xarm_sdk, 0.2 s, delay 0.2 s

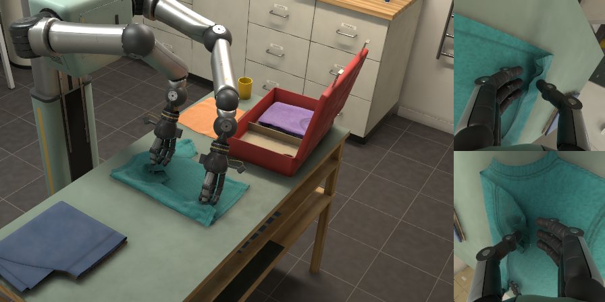R 395 -46 37, 0 -45 -89, -16 88 -44, 22, tips 0 -21 145, 23 19 146, 0 19 146, -23 19 146. L 649 -104 38, 13 -56 -82, 25 -78 58, 22, tips 0 21 145, 23 -19 147, 0 -19 147, -23 -19 147. Base. Camera 1441 -1222 1190, -45 68 -58, 82 57 5
right.set_servo_cartesian([394.7, -45.5, 37.2, -153.7, -4.3, -171.7])
right.set_gripper_position(148)
right.move_thumb(0.0, -20.8, 144.9)
right.move_index(23.0, 19.1, 146.4)
right.move_middle(0.0, 18.8, 146.4)
right.move_ring(-23.0, 18.8, 146.3)
left.set_servo_cartesian([649.0, -103.6, 38.2, 144.9, 2.3, 16.3])
left.set_gripper_position(145)
left.move_thumb(0.0, 20.6, 144.9)
left.move_index(23.0, -19.3, 146.5)
left.move_middle(0.0, -18.6, 146.9)
left.move_ring(-23.0, -18.8, 146.7)
base.move(0.0, 0.0, 0.0)

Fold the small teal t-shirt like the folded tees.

right.set_servo_cartesian([394.6, -24.8, 41.9, -161.1, -2.5, -172.6])
right.set_gripper_position(152)
right.move_thumb(0.0, -20.9, 144.8)
right.move_index(23.0, 19.2, 146.3)
right.move_middle(0.0, 19.4, 146.3)
right.move_ring(-23.0, 18.9, 146.3)
left.set_servo_cartesian([649.5, -82.7, 43.0, 152.5, -1.3, 14.4])
left.set_gripper_position(146)
left.move_thumb(0.0, 20.7, 144.9)
left.move_index(23.0, -19.4, 146.5)
left.move_middle(0.0, -18.8, 146.9)
left.move_ring(-23.0, -18.9, 146.6)
base.move(0.0, 0.2, 0.0)
